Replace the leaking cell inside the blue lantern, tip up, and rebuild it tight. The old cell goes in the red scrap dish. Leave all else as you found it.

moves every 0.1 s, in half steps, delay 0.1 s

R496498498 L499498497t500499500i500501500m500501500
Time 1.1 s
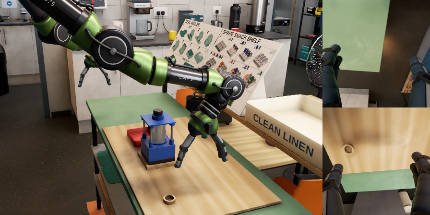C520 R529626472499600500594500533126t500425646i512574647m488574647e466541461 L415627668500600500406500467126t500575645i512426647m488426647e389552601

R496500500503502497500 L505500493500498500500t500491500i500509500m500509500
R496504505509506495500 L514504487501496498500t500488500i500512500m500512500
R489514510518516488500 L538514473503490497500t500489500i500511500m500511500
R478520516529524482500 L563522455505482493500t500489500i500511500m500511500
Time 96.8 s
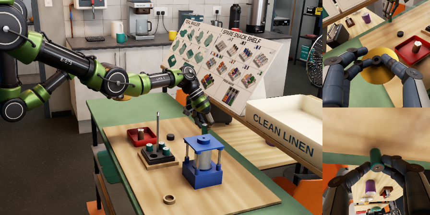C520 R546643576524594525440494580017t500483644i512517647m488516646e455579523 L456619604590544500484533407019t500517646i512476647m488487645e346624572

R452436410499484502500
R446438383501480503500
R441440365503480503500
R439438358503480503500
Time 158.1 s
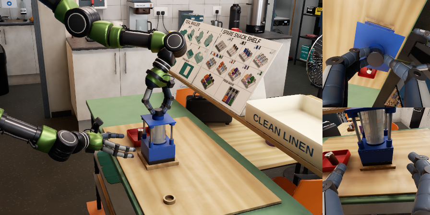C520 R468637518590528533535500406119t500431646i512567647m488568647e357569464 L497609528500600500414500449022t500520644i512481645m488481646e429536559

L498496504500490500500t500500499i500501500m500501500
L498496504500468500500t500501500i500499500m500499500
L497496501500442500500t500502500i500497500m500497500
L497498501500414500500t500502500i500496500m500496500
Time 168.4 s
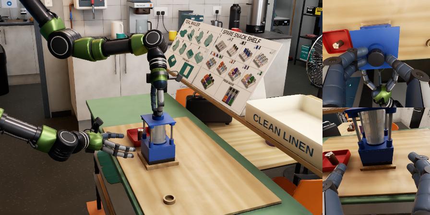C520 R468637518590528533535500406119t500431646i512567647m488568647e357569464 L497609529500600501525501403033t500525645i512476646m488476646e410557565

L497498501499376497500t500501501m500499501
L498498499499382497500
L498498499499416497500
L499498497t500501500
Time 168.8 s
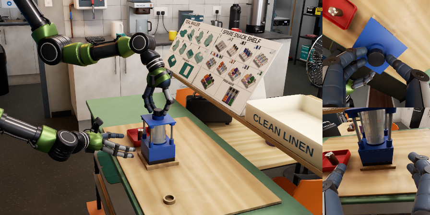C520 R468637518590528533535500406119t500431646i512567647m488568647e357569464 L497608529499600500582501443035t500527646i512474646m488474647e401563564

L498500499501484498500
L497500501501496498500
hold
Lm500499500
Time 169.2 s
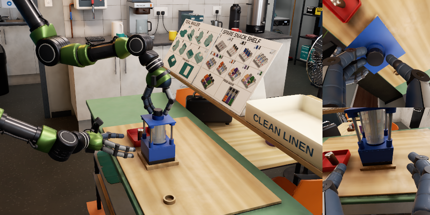C520 R468637518590528533535500406119t500431646i512567647m488568647e357569464 L497609529500600500589500454036t500527646i512474646m488475647e400564563

Lt500495500i500504501m500505500
L497498501500502500500
L497498501500504500500t500495500i500504500m500506500
L497498501500506500500m500502499
L497498501500518500500t500493498i500506498m500505498
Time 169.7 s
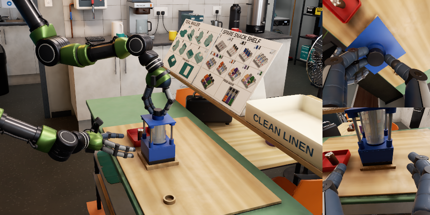C520 R468637518590528533535500406119t500431646i512567647m488568647e357569464 L497609529501600500588500453028t500523646i512478647m488479647e399564563

L497498501500542500500t500488496i500509497m500510497
L496498500500572500500t500485494i500511496m500512496
L496498500500598500500i500509497
L496498500500614500500
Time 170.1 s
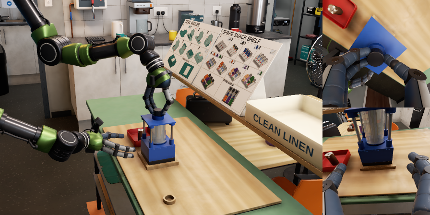C520 R468637518590528533535500406119t500431646i512567647m488568647e357569464 L497609529500600500576500435023t500521645i512481646m488481646e401563564

L497498501500622500500i500509498
L497498503497626501500
L497498503497628501500
L497498503497628501500
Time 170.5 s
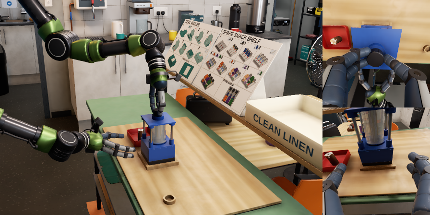C520 R468637518590528533535500406119t500431646i512567647m488568647e357569464 L497609528501600501518501402022t500520645i512482646m488481646e409558565

L497496503499626502500
L497496503499626502500
L497498503501626503500
L497496503499604502500
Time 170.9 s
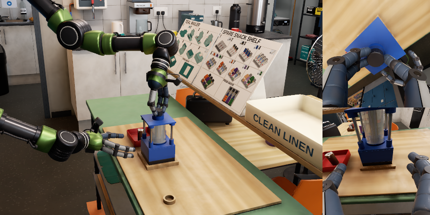C520 R468637518590528533535500406119t500431646i512567647m488568647e357569464 L497609528501600500446501416022t500521645i512482646m488481646e421546562

L495496502499564502500
hold
L497496503502510501500
hold
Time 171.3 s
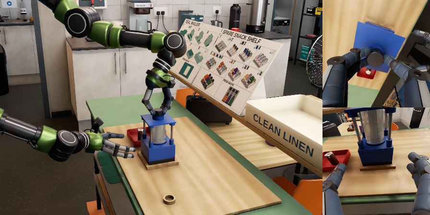C520 R468637518590528533535500406119t500431646i512567647m488568647e357569464 L497609528500600499415500448022t500521645i512482646m488481646e429537559

Lt500488497i500507498m500509498
Lt500490497i500506498m500508498
Lt500492497i500505498m500506498
L497498503500496500500t500497499i500502499m500502499
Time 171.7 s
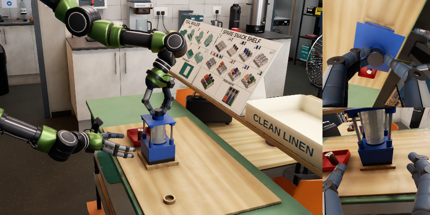C520 R468637518590528533535500406119t500431646i512567647m488568647e357569464 L497609528500600500414500449023t500521645i512482646m488481646e429536558

L497498503500490500500t500500499i500499500m500499500
L497498503500468500500t500501500i500498500m500498500
L497498503500442500500t500503500i500497500m500497500
L497498501500412500500t500503500i500496500m500496500
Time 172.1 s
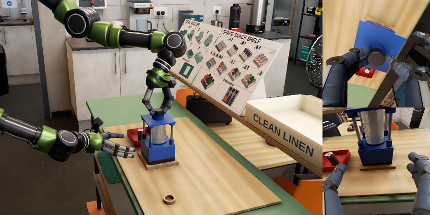C520 R468637518590528533535500406119t500431646i512567647m488568647e357569464 L497609529500600500420500440027t500523645i512480646m488479646e428537559

L497498501498392499500
L497498501498380499500i500497500
L496498500498376499500i500497500
L496498500498376499500t500501500m500499500
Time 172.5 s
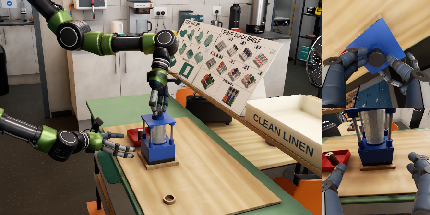C520 R468637518590528533535500406119t500431646i512567647m488568647e357569464 L497609529500600501470501405033t500526645i512476646m488476646e419549563

L496498500498376499500m500499500
L496498500499374497500m500499500
L497498501499374497500
L498500499499374497500
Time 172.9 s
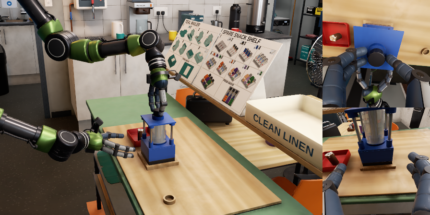C520 R468637518590528533535500406119t500431646i512567647m488568647e357569464 L497609529500600501543501410035t500527645i512475646m488475646e407559565

L498498499499382497500
L498498499499416497500
L499498497499456497500
hold
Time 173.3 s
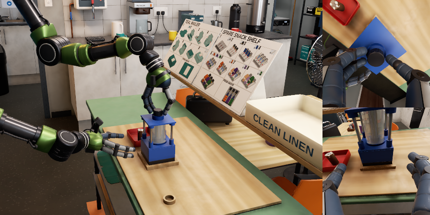C520 R468637518590528533535500406119t500431646i512567647m488568647e357569464 L497609529500600500587500451035t500527645i512475646m488474646e400563563

hold
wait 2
Lt500496500i500504500m500505500
L495498502500502500500
L497498503500504500500t500496500m500505500
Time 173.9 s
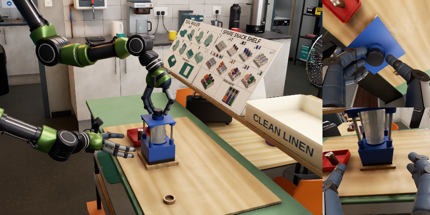C520 R468637518590528533535500406119t500431646i512567647m488568647e357569464 L497609529500600500589500454034t500526645i512475646m488475646e399564563

L497498503500510500500t500499500i500500501m500500501
L497498501500530500500t500497499i500502500m500502499
L497498501500556500500t500492498i500506499m500506498
L497498501500586500500t500487496i500510497m500510497
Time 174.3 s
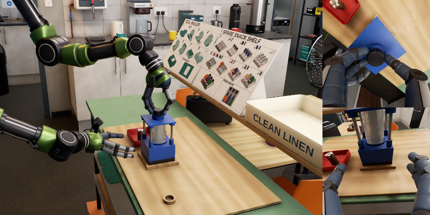C520 R468637518590528533535500406119t500431646i512567647m488568647e357569464 L497609529500600500585500448028t500523645i512478647m488479647e400564563

L496498500500608500500t500487496i500509497m500509497
L496498500500620500500t500486495i500509497m500511497
L497498501498624499500
L497498501497626501500
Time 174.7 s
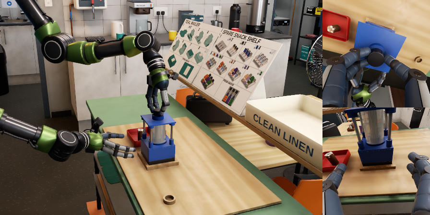C520 R468637518590528533535500406119t500431646i512567647m488568647e357569464 L497609529500600501544501410022t500520645i512482646m488482646e405560565

L497496503497628501500
L497496503499628502500
L497498503499626502500
L497498503499626502500
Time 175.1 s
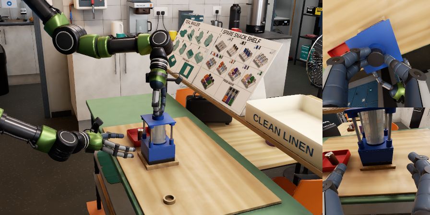C520 R468637518590528533535500406119t500431646i512567647m488568647e357569464 L497609528501600501471501404022t500520644i512482646m488482646e417551564

L497496503499620502500
L495496502499586502500
hold
hold
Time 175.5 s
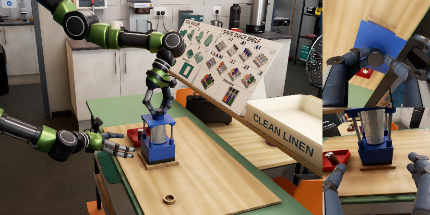C520 R468637518590528533535500406119t500431646i512567647m488568647e357569464 L497609528501600500418501443022t500520644i512482646m488482646e428538559

hold
hold
hold
hold
L497496503
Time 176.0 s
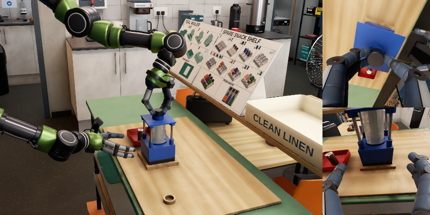C520 R468637518590528533535500406119t500431646i512567647m488568647e357569464 L497609528501600500414500449022t500520644i512482646m488482646e429536559

L498496504
hold
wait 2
L497496503500498500500t500490497i500506499m500508498
L497496503500490500500t500496499i500502499m500503499
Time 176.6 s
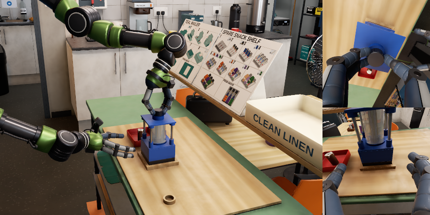C520 R468637518590528533535500406119t500431646i512567647m488568647e357569464 L497609528500600500414500449022t500520644i512482646m488482646e429536559

L497496503500468500500t500501500i500499500m500499500
L498496504500442500500t500502500i500498500m500498500
L497498503500414500500t500502500i500497500m500497500
L497498501498392499500t500502500i500496500m500496500
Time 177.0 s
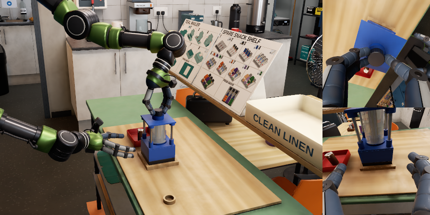C520 R468637518590528533535500406119t500431646i512567647m488568647e357569464 L497609529500600501423501436026t500523645i512480646m488480646e427540560

L497498501498380499500t500501499i500497500
L497498501498376499500
L496498500498374499500
L496498500498374499500
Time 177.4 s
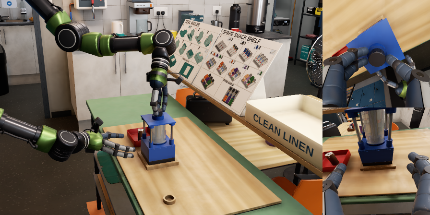C520 R468637518590528533535500406119t500431646i512567647m488568647e357569464 L497609529500600501479501402032t500526645i512477646m488477646e416552564

L496498500498374499500
L496498500499376497500i500499500m500499500
L496498498499376497500t500500501m500498500
L496498498499382497500
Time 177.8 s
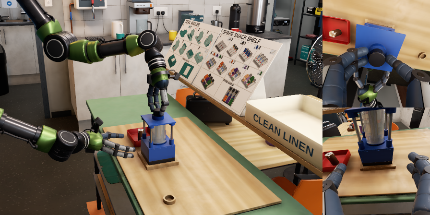C520 R468637518590528533535500406119t500431646i512567647m488568647e357569464 L497609529499600501551501414032t500526644i512477646m488476646e405561565

L498498499497416497500i500499500
L499498497499454497500
L498500499t500501500i500499500
hold
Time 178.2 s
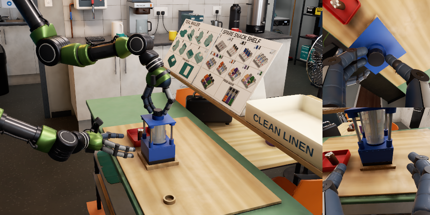C520 R468637518590528533535500406119t500431646i512567647m488568647e357569464 L497608529500600500588500452034t500526645i512476646m488475646e400564563

Li500499500
Lm500499500
L497498501500502500500t500496500i500504500m500505500
Lm500505500
L497498501500504500500t500496500
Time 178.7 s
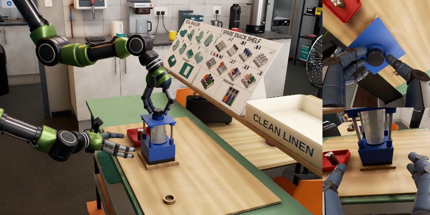C520 R468637518590528533535500406119t500431646i512567647m488568647e357569464 L497609529500600500589500454034t500526645i512475646m488475646e400564563

L497498501500506500500t500499500i500500501m500501500
L497498501500520500500t500496499i500502500m500503499
L497498501500542500500t500490497i500507498m500508498
L496500500500572500500t500486495i500511497m500511497
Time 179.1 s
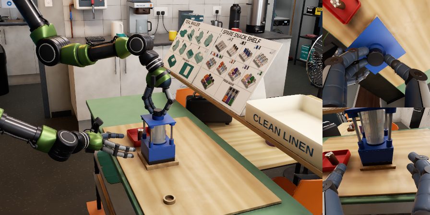C520 R468637518590528533535500406119t500431646i512567647m488568647e357569464 L497609529500600500587500450027t500522645i512478647m488479646e400563563

L496498500500598500500m500510497
L496498500500614500500t500486495i500508497m500511496
L496498500498622499500m500511497
L495498502497626501500
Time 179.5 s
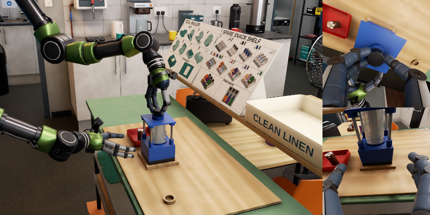C520 R468637518590528533535500406119t500431646i512567647m488568647e357569464 L497609529500600501552501415022t500521645i512482646m488481646e404561565

L495498502497628501500i500507498
L497498503499628502500
L497498503499626502500
L496498505499626502500
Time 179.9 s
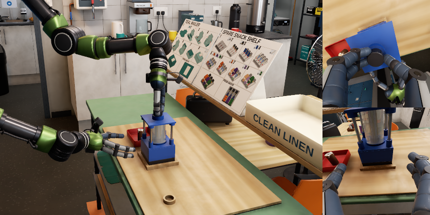C520 R468637518590528533535500406119t500431646i512567647m488568647e357569464 L497609528501600501480501402022t500521644i512482645m488481646e415553564

L496498505499626502500
L496496505499604502500
L494496504501564503500
L496496505501530503500
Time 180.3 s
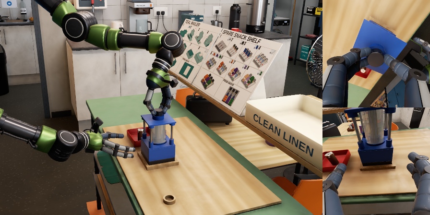C520 R468637518590528533535500406119t500431646i512567647m488568647e357569464 L497609528501600500421501439022t500521645i512482646m488481646e427539560

hold
hold
hold
L497498503500496500500t500490496i500506498m500508497
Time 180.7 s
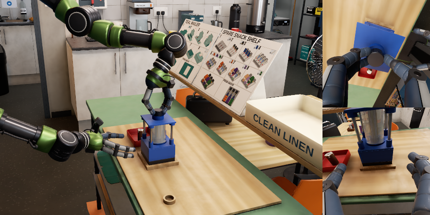C520 R468637518590528533535500406119t500431646i512567647m488568647e357569464 L497609528500600500414500450022t500521645i512482646m488481646e429536558

L498498504501490498500t500496499i500502499m500503499
L498498504500482500500t500501500i500499500m500499500
L496498505500468500500t500502500i500498500m500498500
L497498503500434500500t500503500i500496500m500497500
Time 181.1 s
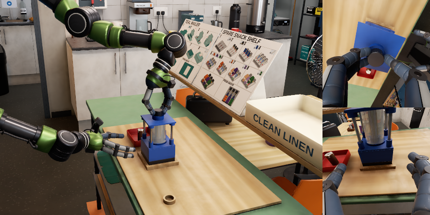C520 R468637518590528533535500406119t500431646i512567647m488568647e357569464 L497609528500600500416500446024t500522645i512482646m488480646e429537559

L497498503501400498500t500502500i500496500m500497500
L497498501500376500500t500502500m500497500
L496498500498368499500
L496498500498364499500
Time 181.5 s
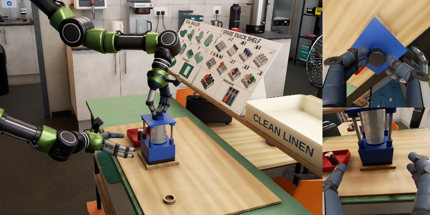C520 R468637518590528533535500406119t500431646i512567647m488568647e357569464 L497609529501600501452501412031t500525645i512478646m488477646e421547563

L496498500498364499500
L496498500498362499500i500498500m500499500
L498498499496370498500
L498498499497408497500t500501500m500499500
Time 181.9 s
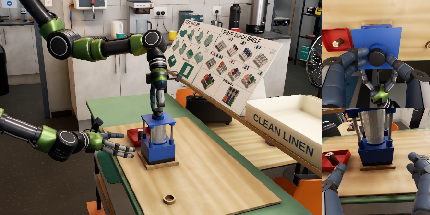C520 R468637518590528533535500406119t500431646i512567647m488568647e357569464 L497609529499600501530501405033t500526645i512477646m488476646e408559565

Li500498500m500499500
hold
hold
Li500500501
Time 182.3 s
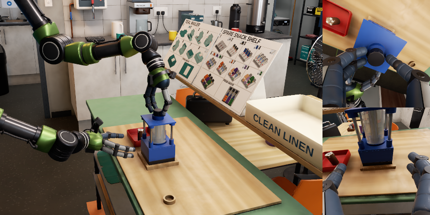C520 R468637518590528533535500406119t500431646i512567647m488568647e357569464 L497609529500600500565500424035t500527645i512474646m488475646e402562565

hold
L497498501500500500500
Lt500497500i500504500m500504500
Lt500496501i500505500
L496498498500502500500i500505500m500504501
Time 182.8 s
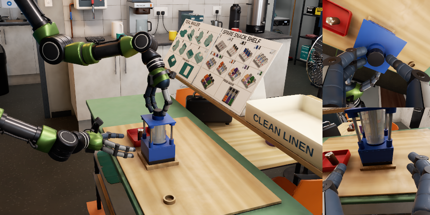C520 R468637518590528533535500406119t500431646i512567647m488568647e357569464 L497609529500600500565500424034t500526645i512475647m488475646e402562565

L496498498500504500500t500496500i500504500m500504500
L496498500500506500500t500496499i500504499
L497498501500512500500t500490497i500508498m500508498
L497498501500526500500t500487495i500510496m500511496
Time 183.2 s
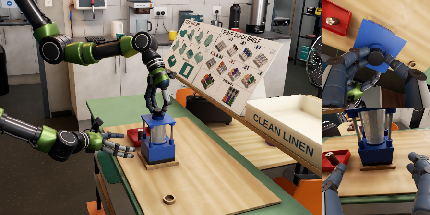C520 R468637518590528533535500406119t500431646i512567647m488568647e357569464 L497609529500600500564500423026t500522646i512480647m488479647e402562564

L497498501500562500500i500509497m500510497
L497498501500598500500t500488496
L497498501500624500500
L497496501498636499500t500486495i500510497m500511497
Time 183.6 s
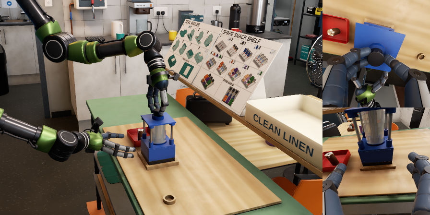C520 R468637518590528533535500406119t500431646i512567647m488568647e357569464 L497609529500600501538501407023t500521645i512482646m488481646e406560565

L497496503498638499500
L497496503497640501500t500487496
L497496503499640502500i500508498m500510497
L497496503499632502500
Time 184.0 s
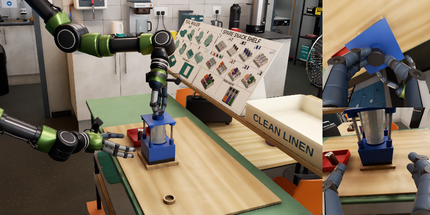C520 R468637518590528533535500406119t500431646i512567647m488568647e357569464 L497609529501600501460501408022t500521645i512483646m488481646e419549563

L495496502499594502500t500489496i500507498m500508497
L495496502501550503500t500490497i500506498m500507498
Lt500491497
Li500505498m500506498
